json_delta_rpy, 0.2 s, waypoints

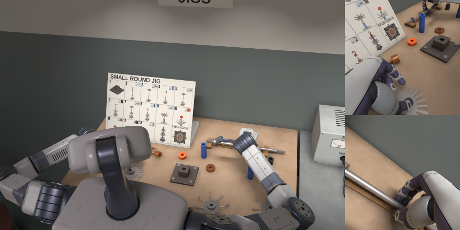R 718 -210 28, 28 1 -96, 96 2 28, 12, tips 15 34 124, 24 61 126, 6 60 126, -10 40 66, -22 39 60. L 484 213 57, -21 -42 -88, -89 46 0, 16, tips 15 -25 124, 15 -69 125, 6 -44 73, -10 -40 65, -21 -39 59. Base. Camera -361 -301 1075, 73 27 -63, 29 -95 -8

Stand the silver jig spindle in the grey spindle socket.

{"right": {"position": {"x": 0.1, "y": 1.1, "z": 0.5}, "rotation": {"roll": 0.0, "pitch": 0.4, "yaw": -0.5}, "grip": 0.00, "thumb": {"thumb_x": 0.0, "thumb_y": 4.0, "thumb_z": 0.0}, "index": {"index_x": 0.0, "index_y": -5.6, "index_z": 0.0}, "middle": {"middle_x": 0.0, "middle_y": -2.7, "middle_z": -0.1}, "ring": {"ring_x": 0.0, "ring_y": 0.0, "ring_z": -0.3}, "little": {"little_x": 0.4, "little_y": 0.0, "little_z": 0.4}}, "left": {"position": {"x": 4.2, "y": 28.9, "z": 0.4}, "rotation": {"roll": 0.0, "pitch": 0.0, "yaw": -0.1}, "grip": 0.21, "thumb": {"thumb_x": 0.0, "thumb_y": 2.5, "thumb_z": 0.3}, "index": {"index_x": -0.4, "index_y": -1.4, "index_z": 0.2}, "middle": {"middle_x": 0.0, "middle_y": 0.4, "middle_z": 1.4}, "ring": {"ring_x": 0.0, "ring_y": -0.1, "ring_z": 1.0}, "little": {"little_x": 0.4, "little_y": 0.1, "little_z": 0.2}}, "base": {"forward": 0.0, "left": -0.6, "turn_left": 0.0}}
